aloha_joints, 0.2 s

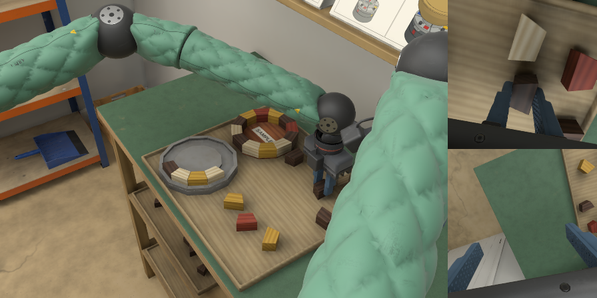R joints 123 47 -108 87 -69 98 -142, 835 -344 337, 0 0 -100, 0 100 0, 110. L joints 102 11 -114 65 -70 75 55, 958 -34 33, 0 0 -100, 11 -99 0, 27. Torso joints 596. Camera 451 -649 823, 29 70 -66, 91 -42 -4
[1.780, 0.195, -1.994, 1.137, -1.220, 1.311, 0.965, 0.24, 2.149, 0.817, -1.888, 1.510, -1.201, 1.705, -2.487, 1.00, 0.596]

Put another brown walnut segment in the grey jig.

[1.785, 0.196, -1.992, 1.139, -1.217, 1.315, 0.966, 0.00, 2.149, 0.818, -1.888, 1.510, -1.201, 1.704, -2.487, 1.00, 0.596]
